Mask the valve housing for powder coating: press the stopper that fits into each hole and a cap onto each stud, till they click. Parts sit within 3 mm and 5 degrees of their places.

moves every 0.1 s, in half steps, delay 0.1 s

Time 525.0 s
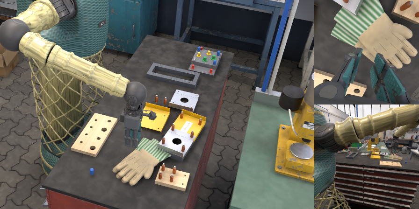C538 R493777538500600501479501402030e382685573

R465508443497498501500e484518496
R478510465
R488510484
R497502496500500500500
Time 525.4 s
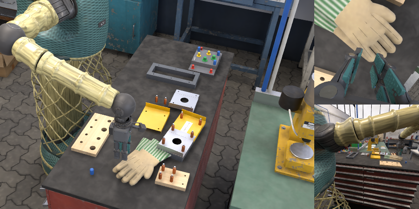C538 R484779524500600500480500402030e378689572

hold
hold
hold
hold
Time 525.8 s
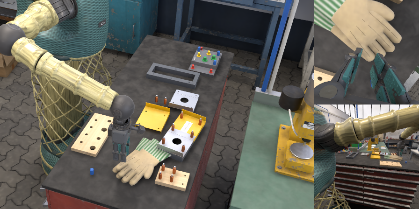C538 R484780524500600500480500402030e378689572

hold
R504498502
hold
hold
hold
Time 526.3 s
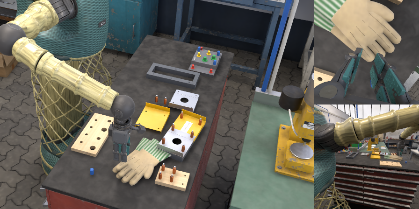C538 R485780524500600500480500402030e379689572

B500500499
B500500489
B500500473
R493498501 B500500460
B500500459
